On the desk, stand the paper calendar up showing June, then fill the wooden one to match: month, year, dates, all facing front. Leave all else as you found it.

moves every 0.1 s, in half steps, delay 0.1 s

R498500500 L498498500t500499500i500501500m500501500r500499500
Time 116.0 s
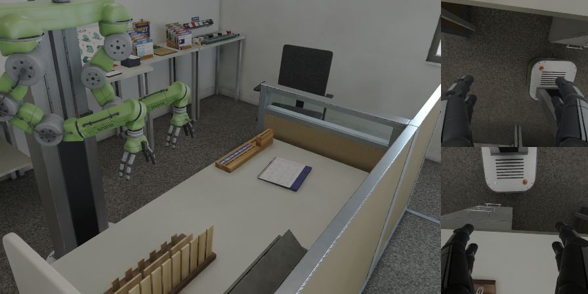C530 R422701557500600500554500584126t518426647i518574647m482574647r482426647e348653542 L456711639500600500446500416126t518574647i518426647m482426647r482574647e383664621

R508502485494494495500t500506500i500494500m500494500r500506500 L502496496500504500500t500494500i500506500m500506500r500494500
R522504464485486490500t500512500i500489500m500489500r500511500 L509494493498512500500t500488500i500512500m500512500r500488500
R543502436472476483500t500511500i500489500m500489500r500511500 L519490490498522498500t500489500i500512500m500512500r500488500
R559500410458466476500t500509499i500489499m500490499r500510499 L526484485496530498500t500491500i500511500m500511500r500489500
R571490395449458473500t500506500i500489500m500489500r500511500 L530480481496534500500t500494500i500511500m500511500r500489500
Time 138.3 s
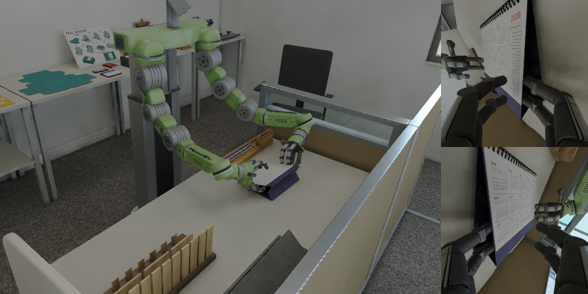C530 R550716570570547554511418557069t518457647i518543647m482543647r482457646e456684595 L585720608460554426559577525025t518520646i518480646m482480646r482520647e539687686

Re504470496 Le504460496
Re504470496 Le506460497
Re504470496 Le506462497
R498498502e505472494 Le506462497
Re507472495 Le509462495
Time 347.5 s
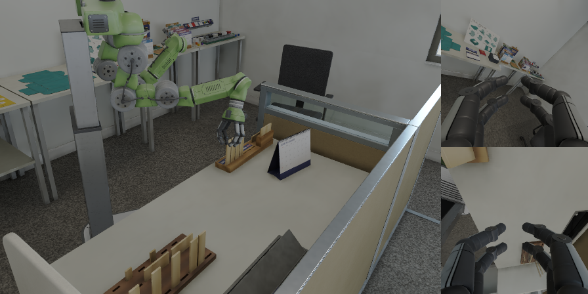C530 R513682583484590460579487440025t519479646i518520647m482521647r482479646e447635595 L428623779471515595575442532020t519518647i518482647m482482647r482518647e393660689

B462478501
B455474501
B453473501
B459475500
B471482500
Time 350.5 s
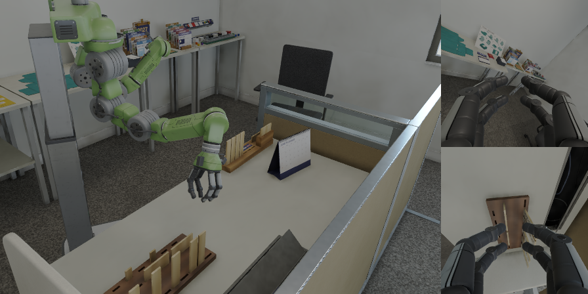C530 R489684487486590459578485440025t519479646i518521647m482521647r482479646e432648548 L410623755471515595575442532020t519518647i518482647m482482647r482518647e375660665

R451504392498500498500
R448504394498500496500
R446504396
R444504398496498498500
R442504400
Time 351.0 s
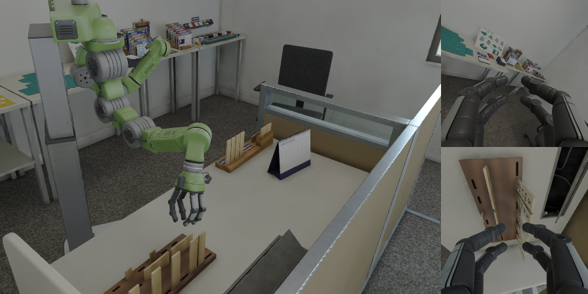C530 R476685459488590459578484440025t519479646i518521647m482521647r482479646e430650537 L410623755471515595575442532020t519518647i518482647m482482647r482518647e375660665

R440504399496500498500
R440502399
R440502397
R440504397496500498500
R440504399
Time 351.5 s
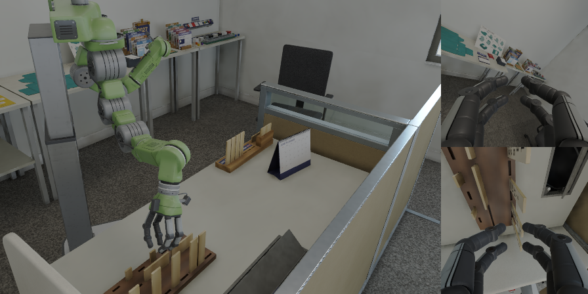C530 R461687433488590458578482440025t519479646i518521647m482521647r482479646e427647524 L410623755471515595575442532020t519518647i518482647m482482647r482518647e375660665

R440504401
R443504406498500498500
R452512421
R464518440496500498500
R478514462
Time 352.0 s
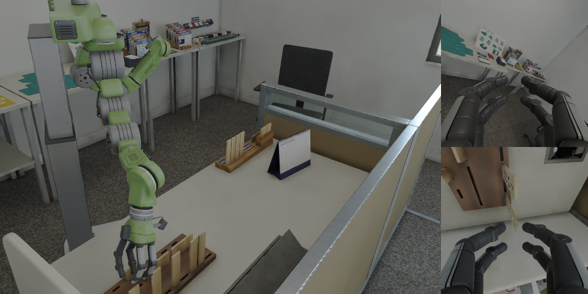C530 R448689409489590457577481440025t519479646i518521647m482521647r482479646e424641508 L410623755471515595575442532020t519518647i518482647m482482647r482518647e375660665

R488508481
hold
hold
hold
hold
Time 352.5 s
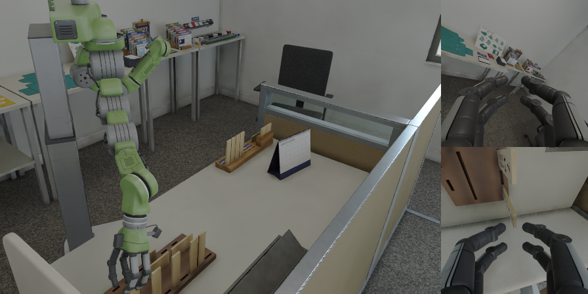C530 R446691405490589456577479440025t519479646i518521647m482521647r482479646e423639504 L410623755471515594575442532020t519518647i518482647m482482647r482518647e375660665

R498506500t500502500i500497500m500497500r500502500
R498514502t500504500i500495500m500495500r500505500
R498518502t500504500i500495500m500495500
R498518502t500504500i500495500m500495500r500505500
Rt500504500i500495500m500495500r500505500
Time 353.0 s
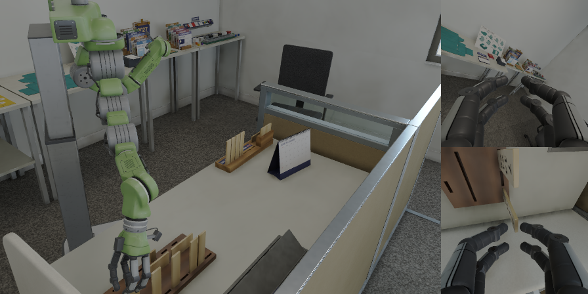C530 R446694405490589456577479440017t519483646i518516647m482517647r482483646e423640504 L410623755471515595575442532020t519518647i518482647m482482647r482518647e375660665

R498502502t500504500i500495500m500495500r500505500
Rt500504500i500495500m500495500r500505500
Rt500504500i500495500m500494500r500505500
Rt500504500i500495500m500494500r500505500
Rt500504500i500494500m500494500r500505500
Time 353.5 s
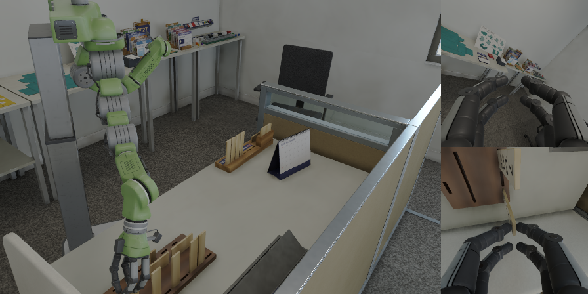C530 R446695405490589456577479440005t519489646i518510647m482509647r482490647e423640504 L410623755471515595575442532020t519518647i518482647m482482647r482518647e375660665

Rt500499500i500499499r500505500
Rt500506497i500489495m500491495r500509496
Rt500513493i500480489m500482489r500518490
Rt500519491i500474485m500475484r500524485
hold
Rm500476486
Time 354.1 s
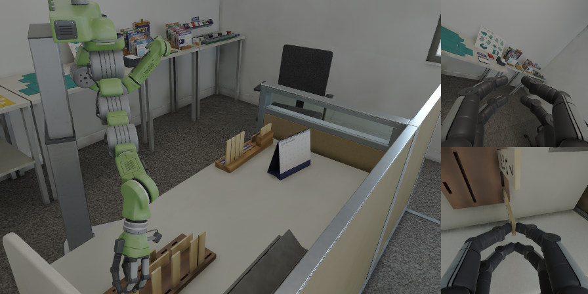C530 R446695405490589456577479440000t519491646i518507646m482505646r482495646e423640504 L410623755471515595575442532020t519518647i518482647m482482647r482518647e375660665

hold
R498496502
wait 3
R498492502
R498484502
R498474502
R496466504
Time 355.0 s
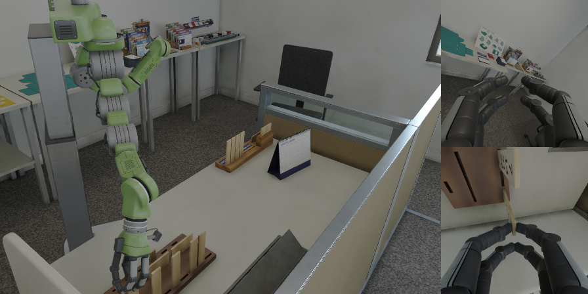C530 R446694405490589456577479440000t519491646i518507646m482505646r482495646e423640505 L410623755471515595575442532020t519518647i518482647m482482647r482518647e375660665

R486460521
R476454542
R486456563502498500500
R502458577e495526550 Le500498500
R520464584502500502500e502524555
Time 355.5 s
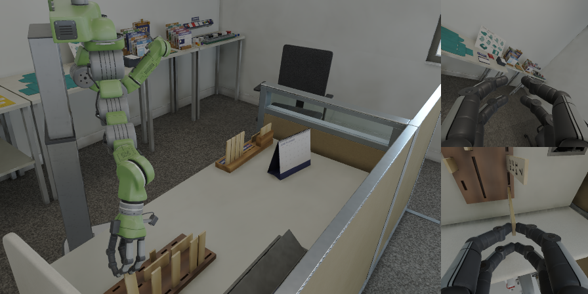C530 R443684413491589456578479441000t519491646i518507646m482505646r482495646e421642511 L410623755471515595575442532020t519518647i518482647m482482647r482518647e375660665

R531468588e507518553
R539472588502500502500e509512551 Le500502500
R539474590
R537472590504498502500
R537470590
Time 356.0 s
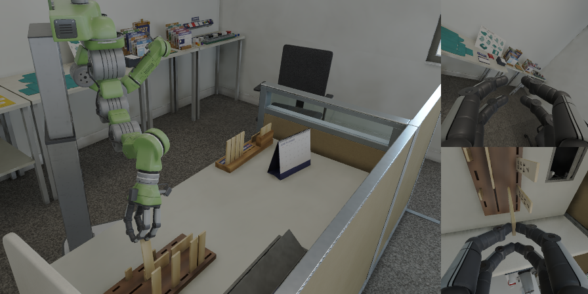C530 R451676435490589456578480441000t519491646i518507646m482505646r482495646e421648525 L410623755471515595575442532020t519518647i518482647m482482647r482518647e375660665

R537470590
R536474584
R523482553
R508494521
hold
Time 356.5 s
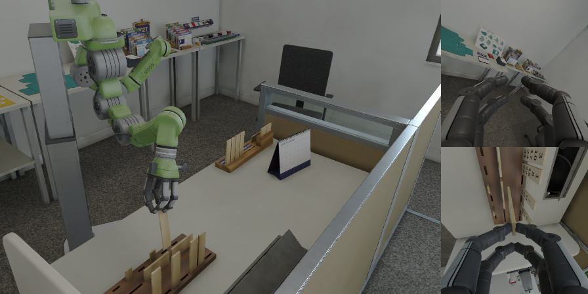C530 R459669455489589456579481442000t519491646i518507646m482505646r482495646e422647536 L410623755471515594575442532020t519518647i518482647m482482647r482518647e375660665

R498500500502500500500
hold
hold
hold
B506504499
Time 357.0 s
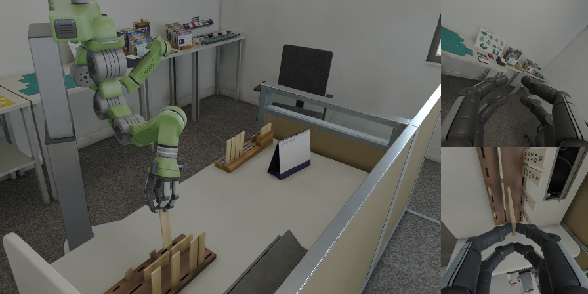C530 R460669455489590457579482441000t519491646i518507646m482505646r482495646e423647536 L410623755471515595575442532020t519518647i518482647m482482647r482518647e375660665

B516511497
B528519494
B538525492
B547531491
B553535490
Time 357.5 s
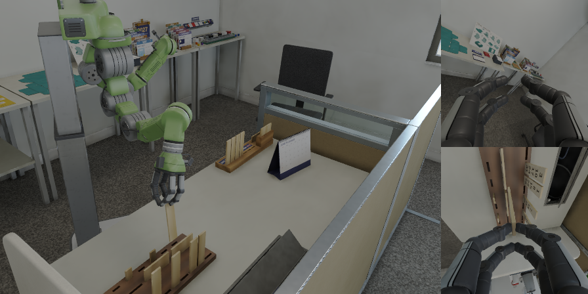C530 R464669466489590458578482440000t519491646i518507646m482505646r482495646e428647545 L420622766473515595575442531020t519518647i518482647m482482647r482518647e382660675

B555536490
B553535490
B549532490
B543528491
B534522493
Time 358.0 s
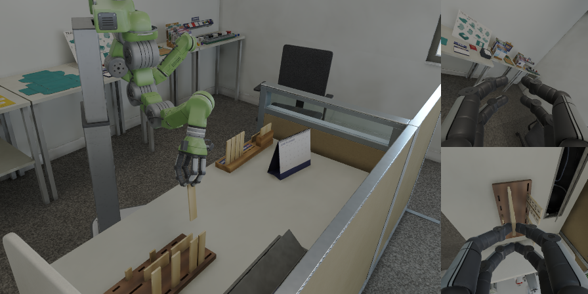C530 R479669490487590458576482437000t519491646i518507646m482505646r482495646e444647570 L445623792476515596577442528020t519518647i518482647m482482647r482518647e403660701

B523516496
B512508498
R493502493
hold
hold
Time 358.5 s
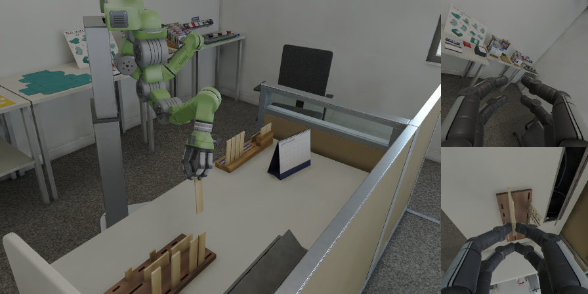C530 R482669497486590458575482436000t519491646i518507646m482505646r482495646e451647579 L452623799477515596577442527020t519518647i518482647m482482647r482518647e411660711

hold
hold
hold
hold
hold
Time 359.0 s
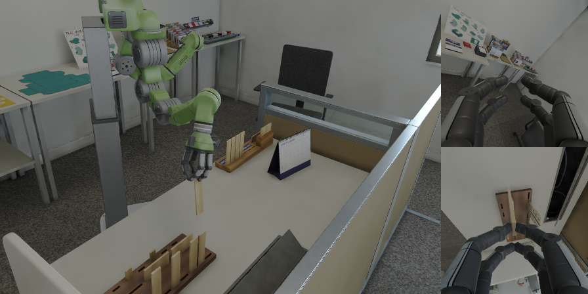C530 R483669497486590458575482436000t519491646i518507646m482505646r482495646e451647579 L453623799477515596577442527020t519518647i518482647m482482647r482518647e411660711

hold
R524494525
R553490552
R573494572
R579502576502498502500
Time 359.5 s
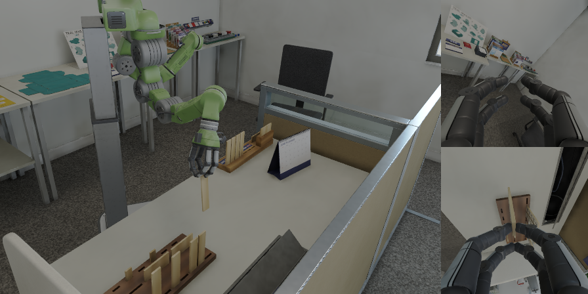C530 R490668503486590458575482436000t519491646i518507646m482505646r482495646e452646581 L452623798477515596577442527020t519518647i518482647m482482647r482518647e411660711

R580506579
R579506576
R576506578502500500500
R574506580
R569506588502498500500
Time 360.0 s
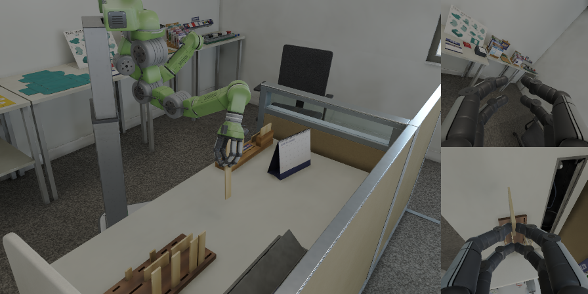C530 R511670524485590459576484437000t519491646i518507646m482505646r482495646e459643589 L452623799477515596577442527020t519518647i518482647m482482647r482518647e411660711

R563508593
R557508596502498500500e523492530
R550508600
R544508601t500517491i501476487
R538508602504500500500
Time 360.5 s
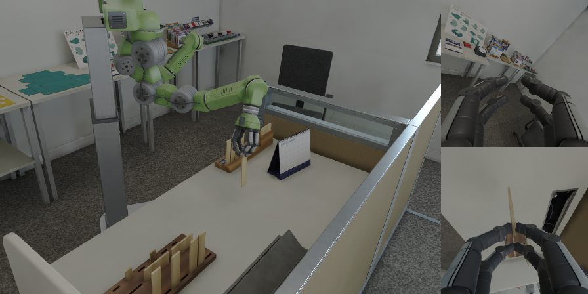C530 R526673549485590459577484438000t519491646i518507646m482505646r482495646e466640597 L452623799477515596577442527020t519518647i518482647m482482647r482518647e411660711

R533508606
R529508610502498502500
R525508609502498502500
R521506609
R517508610504500500500
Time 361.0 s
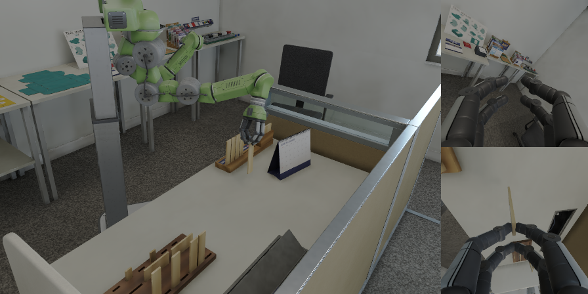C530 R535675576484590460577486438000t519491646i518507646m482505646r482495646e469634606 L452623799477515596577442527020t519518647i518482647m482482647r482518647e411660711

R513508612504498500500e514482538
R511508610e516488538
R511508610e520484540 Le500500500
R511508612502500502500e524488543
R511508612
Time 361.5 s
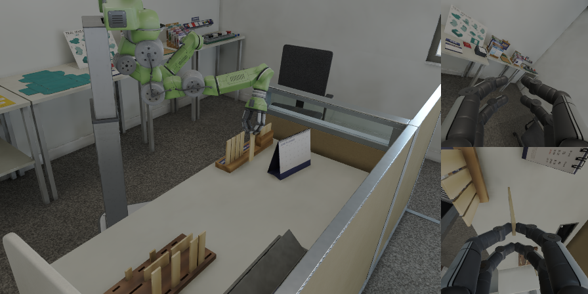C530 R538678606483590461578488439000t519491646i518507646m482505646r482495646e472630616 L452623799477515596577442527020t519518647i518482647m482482647r482518647e411659711

R511508610504498502500
R509508609e527488547 Le502498500
R503512605e523496549
R494520598e517506546 Le502498500
R477530572e497522532 Le502496500
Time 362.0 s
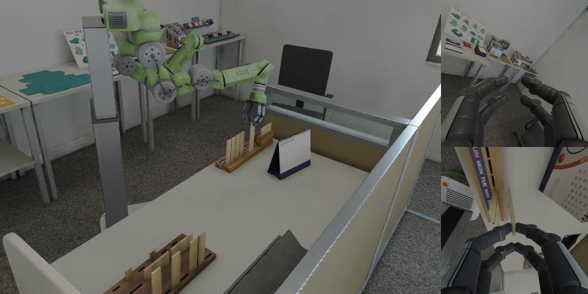C530 R540681634482590461579490439000t519491646i518507646m482505646r482495646e479626629 L452623799477515596577442527020t519518647i518482647m482482647r482518647e411660711

R463540545
R468532521502500500500
R481516508
R492504501502500500500
hold
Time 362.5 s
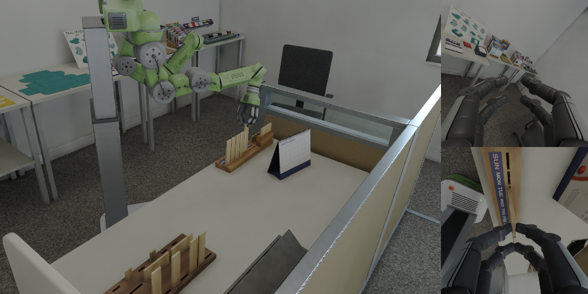C530 R534688643482591462579490439000t519491646i518507646m482505646r482495646e476631633 L452623799477515596577442527020t519518647i518482647m482482647r482518647e411660711

hold
hold
hold
hold
R498500498
R498500496
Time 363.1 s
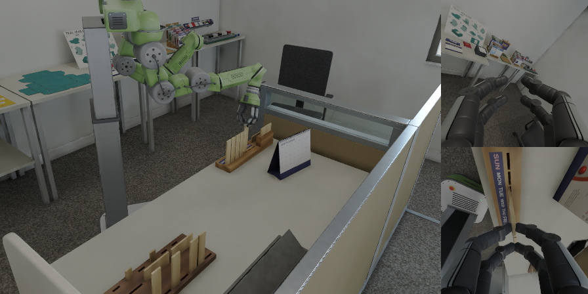C530 R534688643482591462579490439000t519491646i518507646m482505646r482495646e476631633 L452623799477515596577442527020t519518647i518482647m482482647r482518647e411660711

hold
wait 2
R498502498
R500506496500498500500
R501508494500496500500
R501504494
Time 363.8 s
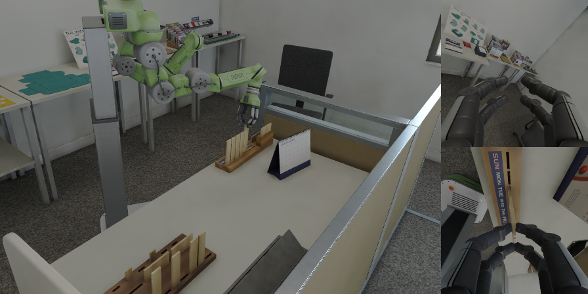C530 R534689643482591462579490440000t519491646i518507646m482505646r482495646e476632633 L452623799477515596577442527020t519518647i518482647m482482647r482518647e411660711

R498504496
R498506498
R498508500i501476487
R498508500t499518490i501476487
R498508500i501476487
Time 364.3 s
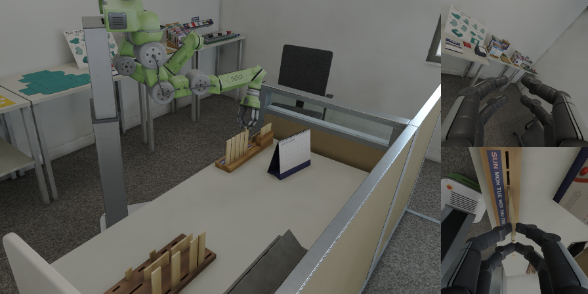C530 R535691642483591462580490441000t519491646i518507646m482505646r482495646e476634633 L452623799477515596577442527020t519518647i518482647m482482647r482518647e411660711

R498508498i501476487
R498510498i501476487
R498510498
R498508500
R498508500
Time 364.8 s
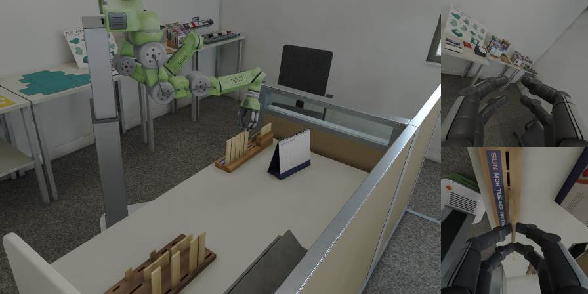C530 R535693642483591462580490441000t518491646i518507646m482505646r482495646e476635633 L452623799477515596577442527020t519518647i518482647m482482647r482518647e411660711

R498508498
R496506498
hold
hold
hold
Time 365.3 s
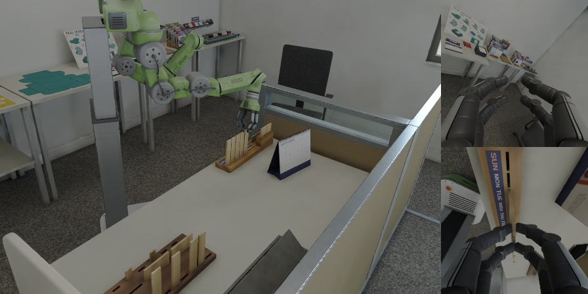C530 R535695642483591462580490441000t518492646i518507646m482505646r482495646e476636633 L452623799477515596577442527020t519518647i518482647m482482647r482518647e411660711

R498500498
hold
R498500498
hold
R498498498
hold
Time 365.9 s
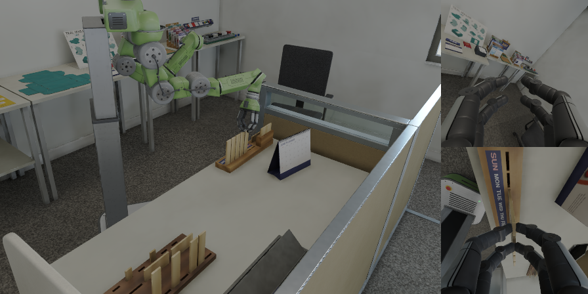C530 R535695642483591462580490441000t518492646i518507646m482505646r482495646e476636633 L452623799477515596577442527020t519518647i518482647m482482647r482518647e411660711

Rm500477486
Rm500478486r500521486
Rt500516491i500477488m500479487r500520487
Rt500508496i500488495m500491495r500508495
Rt500499500i500499500m500503501r500498501
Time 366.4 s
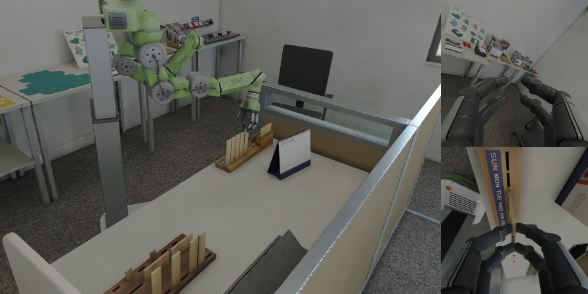C530 R535694642483591462580490441000t518491646i518507646m482505645r482494645e476636633 L452623799477515596577442527020t519518647i518482647m482482647r482518647e411660711

Ri500501500m500505501r500496501
R498500500t500499500i500502500m500505501r500496501
Rt500499500i500502500m500504500
Rt500497500i500503500m500503500r500497500
Rt500491500i500510499m500511500r500490500
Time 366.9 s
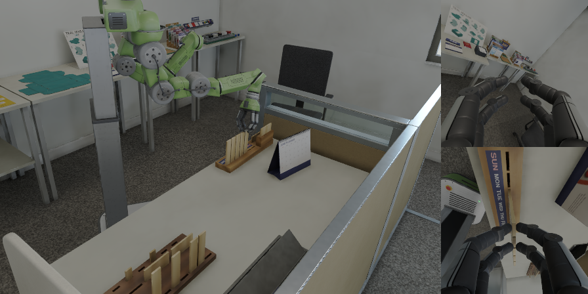C530 R535695642483591462580490441005t518489646i518510647m482510646r482490646e476636633 L452623799477515596577442527020t519518647i518482647m482482647r482518647e411660711

Rt500490500i500510499m500511500r500489500
Rt500494500i500508500
hold
hold
hold
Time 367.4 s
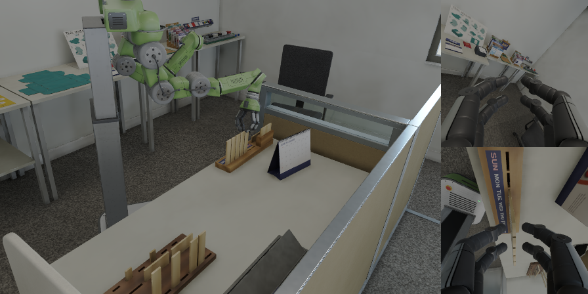C530 R535695642483591462580490441025t518479646i518520646m482521646r482479646e476636633 L452623799477515596577442527020t519518647i518482647m482482647r482518647e411660711

hold
hold
R498492498
R498482498
R498472500
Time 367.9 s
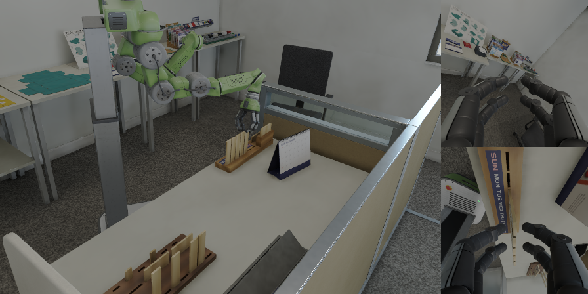C530 R535694642483591462580490441025t518479646i518520647m482521646r482479646e476636633 L452623799477515596577442527020t519518647i518482647m482482647r482518647e411660711

R498462500
R495464471
R491472429
R486484396
R486492384
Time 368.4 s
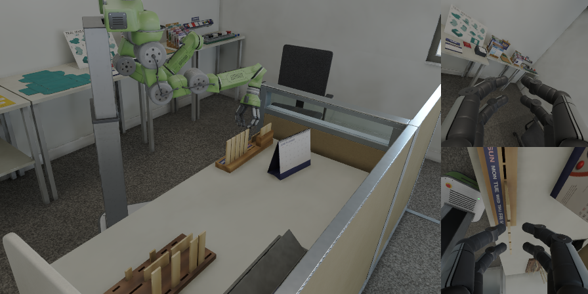C530 R534687636483591462580490441025t518479646i518520647m482521646r482479646e474632629 L452623799477515596577442527020t519518647i518482647m482482647r482518647e411660711

R486500382500500502500
R488502382
R488500384
R488500386
R484500386
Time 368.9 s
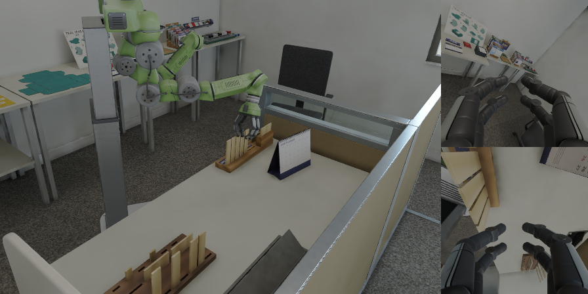C530 R532686606482591463580491441025t518479646i518520647m482522646r482479646e467637616 L452623799477515596577442527020t519518647i518482647m482482647r482518647e411660711

R482502386
R480502383500500502500
R480500385
R475500387e494512465
R473500387e491508467
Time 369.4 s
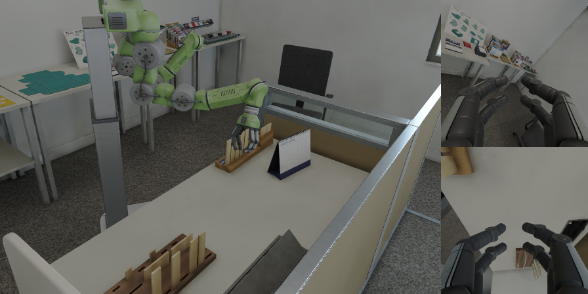C530 R527686576481591463580493440025t518479646i518520647m482522646r482479646e463643607 L452623799477515596577442527020t519518647i518482647m482482647r482518647e411660711

R471500388498502500500e494512465 Le502500500
R467500390
R465498390
R463498390
R463498390500500500500
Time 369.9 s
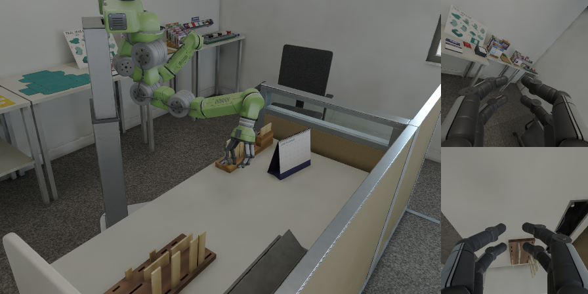C530 R520687547481591464579493440025t518479646i518520647m482522646r482479646e462646597 L452623799477515596577442527020t519518647i518482647m482482647r482518647e411660711

R461500391
R459500393
R456500395
R456500395
R454498395
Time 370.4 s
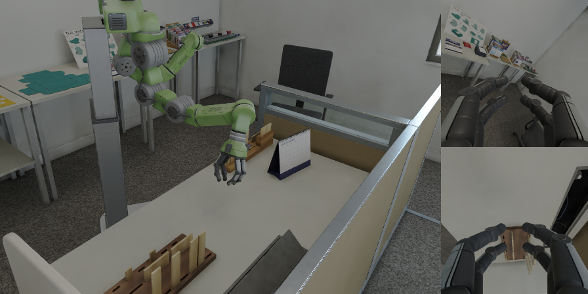C530 R510687518480591464579494439025t518479646i518520647m482522646r482479646e462647585 L452623799477515596577442527020t519518647i518482647m482482647r482518647e411660711

R454498395500500500500
R454498395
R454500395
R452500395498500500500
R452498395
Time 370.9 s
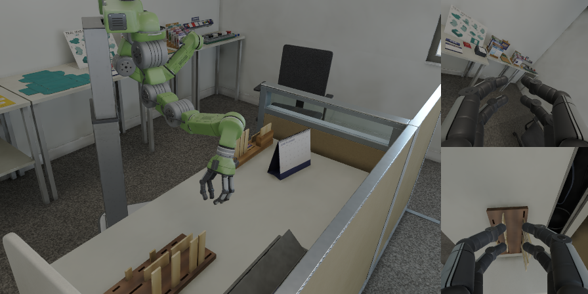C530 R498688490480591465579494439025t518479646i518520647m482522646r482479646e462644570 L452623799477515596577442527020t519518647i518482647m482482647r482518647e411660711

R454498395498500500500
R456498397
R456498397
R461504410498500500500
R467512426
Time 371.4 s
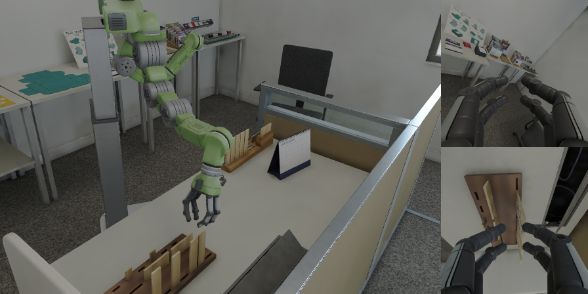C530 R486688463479591465579495439025t518479646i518520647m482522646r482479646e462635552 L452623798477515596577442527020t519518647i518482647m482482647r482518647e411660711

R479514454
R491508475
R497502492
hold
R500498502
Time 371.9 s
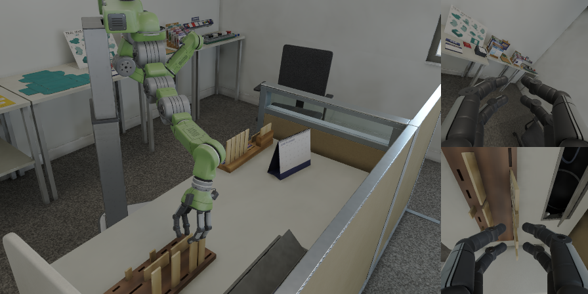C530 R481691451479591465579495439025t518479646i518520647m482522646r482479646e461628543 L452623798477515596577442527020t519518647i518482647m482482647r482518647e411660711

hold
hold
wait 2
R498498504
hold
hold
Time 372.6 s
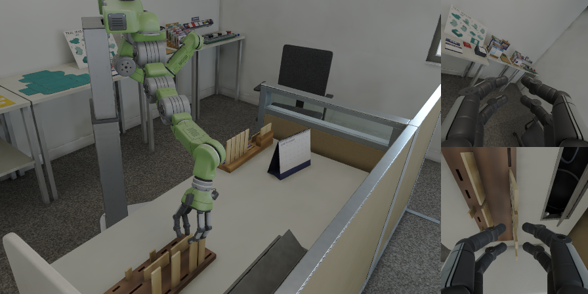C530 R482691451479591465579495439025t518479646i518520647m482522646r482479646e461629543 L452623798477515596577442527020t519518647i518482647m482482647r482518647e411660711

hold
R500504502t500502500i500497500m500498500r500502500
R500510500t500504500i500495500m500496500r500504500
R498516500i500495500
R498516500t500504500i500495500m500496500r500504500
R498512502t500504500i500495500m500496500r500504500
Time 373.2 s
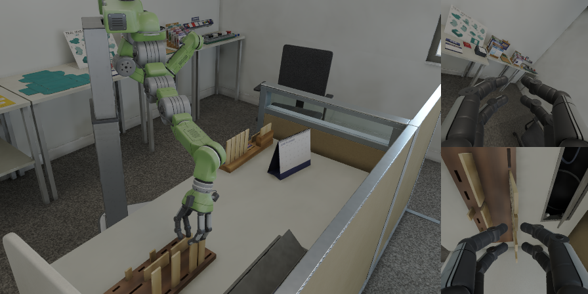C530 R482693451479591465579495439018t518483646i518517647m482519646r482481646e462629542 L452623798477515596577442527020t519518647i518482647m482482647r482518647e411660711

R498502502t500504501i500495500m500496501r500504501
Rt500504501i500495500m500496501r500504501
Rt500504500i500495500m500496500r500505500
Rt500506500i500495500m500494500r500506500
Rt500506500i500495500m500494500r500506500
